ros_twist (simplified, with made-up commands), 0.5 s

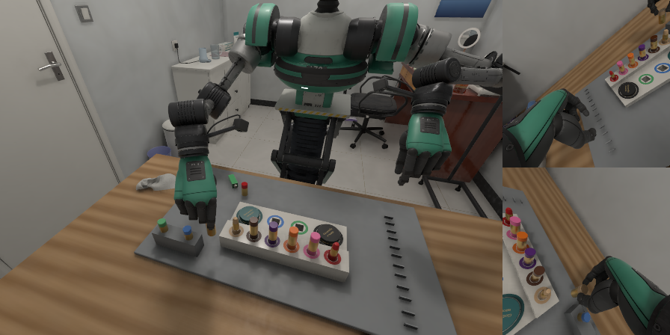R 645 -139 921, 0 -1 -100, 86 50 0, 7, tips 15 32 124, 16 63 125, 6 44 64, -10 42 57, -22 41 52. L 426 243 971, -1 -1 -100, -100 -1 1, 15, tips 15 -26 125, 16 -68 126, 6 -43 74, -10 -40 66, -21 -39 60. Base. Camera 928 51 1292, -77 -26 -59, -32 95 0

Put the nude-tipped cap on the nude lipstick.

right_twist: {linear: {x: -0.098, y: 0.067, z: 0.025}, angular: {x: 0.01, y: 0.01, z: 0.00}}
right_gripper: {position: 0.000}
right_thumb: {thumb_x: 0.000, thumb_y: 0.010, thumb_z: -0.004}
right_index: {index_x: 0.001, index_y: -0.009, index_z: -0.004}
right_middle: {middle_x: 0.000, middle_y: 0.000, middle_z: 0.000}
right_ring: {ring_x: -0.002, ring_y: 0.001, ring_z: 0.001}
right_little: {little_x: 0.000, little_y: 0.000, little_z: 0.000}
left_twist: {linear: {x: 0.000, y: 0.000, z: 0.000}, angular: {x: 0.00, y: 0.00, z: 0.00}}
left_gripper: {position: 0.015}
left_thumb: {thumb_x: 0.000, thumb_y: 0.000, thumb_z: 0.000}
left_index: {index_x: 0.000, index_y: 0.000, index_z: 0.000}
left_middle: {middle_x: 0.000, middle_y: 0.000, middle_z: 0.000}
left_ring: {ring_x: 0.000, ring_y: 0.000, ring_z: 0.000}
left_little: {little_x: 0.000, little_y: 0.000, little_z: 0.000}
cmd_vel: {linear: {x: 0.000, y: 0.000}, angular: {z: 0.000}}
